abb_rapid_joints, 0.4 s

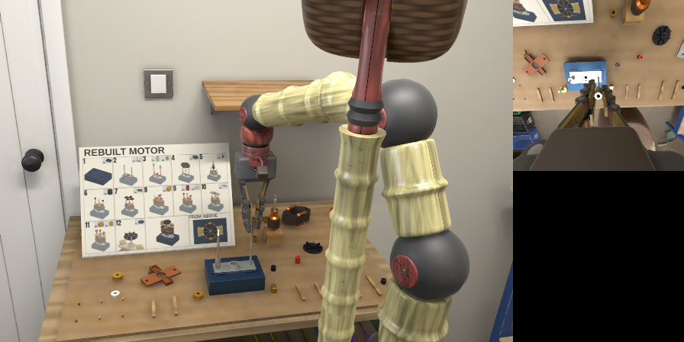R joints -7 -5 21 94 0 69 19, 517 58 180, 0 0 -100, -21 -98 0, 12. Torso joints 27. Base. Camera -439 520 766, 83 -40 -39, -42 -91 5
MoveAbsJ [-6.7,-4.6,20.9,94.0,0.0,69.5,18.7], vmax, fine, tool0;
g_MoveTo 11.8;
Set_torso [27.1];
Set_base [0.0,0.0,0.0];

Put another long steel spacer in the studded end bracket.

MoveAbsJ [-6.7,-4.1,21.9,94.7,-0.1,67.9,18.7], vmax, fine, tool0;
g_MoveTo 7.3;
Set_base [-0.1,0.0,0.0];
